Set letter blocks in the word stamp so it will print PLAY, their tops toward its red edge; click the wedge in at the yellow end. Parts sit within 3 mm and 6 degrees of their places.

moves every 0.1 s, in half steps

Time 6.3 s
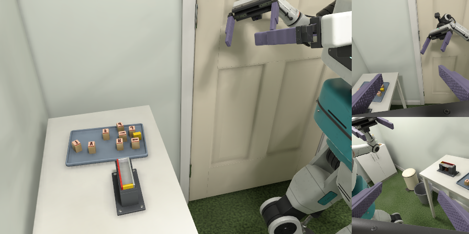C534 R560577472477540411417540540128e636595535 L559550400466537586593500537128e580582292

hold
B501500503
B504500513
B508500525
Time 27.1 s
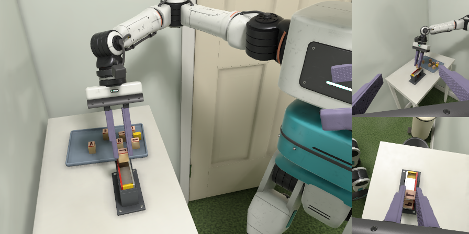C534 R471625394510590459403500476023e505560485 L553550338419537545548500588128e638582268

R500524500
R498524500
R498520500
R500516500
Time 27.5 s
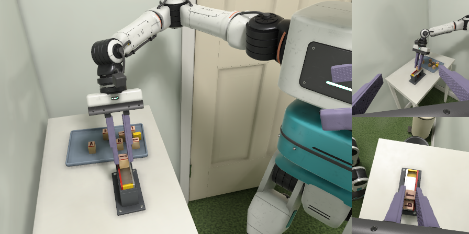C534 R471629393510590459403500476023e504560484 L553550338419537545548500588128e638582268

R500514502
R500514502
R500514502
R500512502
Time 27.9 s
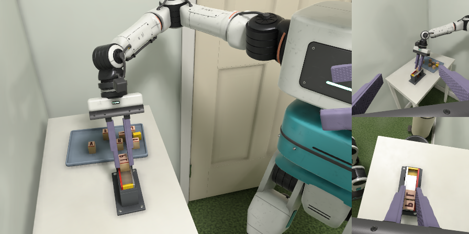C534 R471633394510590459403500476023e504561484 L553550338419537545548500588128e638582268

R500508502
R500504500
R500502500
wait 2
R500502500500500500511
hold
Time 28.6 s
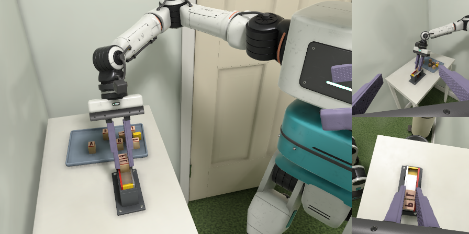C534 R471633394510590459403500476023e504561484 L553550338419537545548500588128e638582268

hold
hold
hold
hold
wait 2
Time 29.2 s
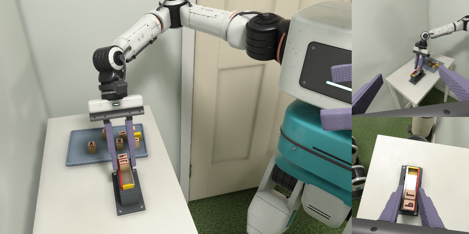C534 R471634394510590459403500476034e504561484 L553550338419537545548500588128e638582268

R499474504502500500500
R499448512506500501500
R503446540517502504500
R504458567527502507500
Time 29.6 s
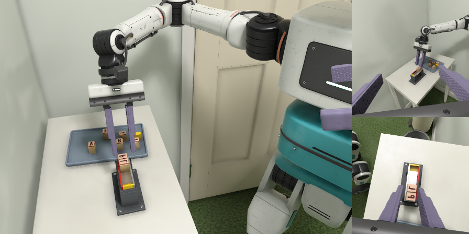C534 R471624400508594467403500477034e505560486 L553550338419537545548500588128e638582268

R504478585532502506500e519504517 Le502500500
R505496592534504506500
R505516592534504506500
R506534588534502506500
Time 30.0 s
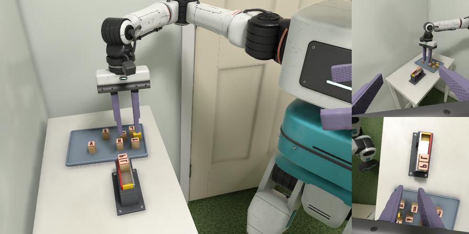C534 R472625420502600491402500479034e510560490 L553550338419536545548500588128e639582268

R505546581534504506500
R504554575534504506500
R503554564530502505500
R502546550524502504500
